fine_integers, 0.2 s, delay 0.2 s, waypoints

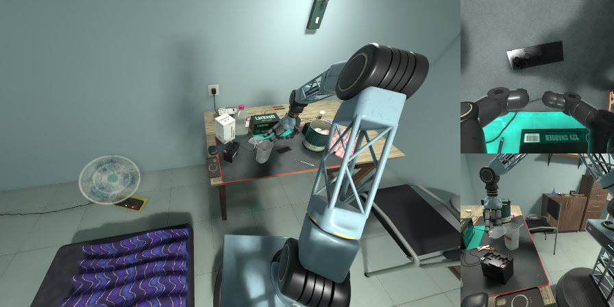R 769 -118 820, -1 3 -100, -19 98 3, 16, tips 0 -23 158, 30 125 157, 0 17 160, -30 121 160. Base. Head 2 48. Camera 19 206 1496, 67 2 -74, 3 -100 0
76941,-11759,81981,2966,-31220,-514,1609,0,-2279,15769,3034,12468,15706,0,1660,15954,-3034,12100,16025,0,0,0,340,8391

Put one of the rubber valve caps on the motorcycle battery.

76991,-11718,79519,2984,-31268,-500,1593,0,-2120,15754,3034,12450,15700,0,1820,16018,-3034,12579,15564,-11,1,2,353,8392
